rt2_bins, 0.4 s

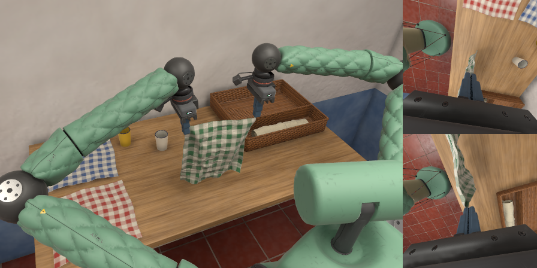R 588 -180 359, 0 0 -100, 99 -17 0, 1. L 615 83 359, -1 -10 -99, 99 -11 0, 2. Base. Camera -130 466 1019, 67 -40 -63, -48 -87 4

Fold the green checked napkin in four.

0 126 122 117 128 128 128 251 127 132 118 132 128 128 255 128 128 128
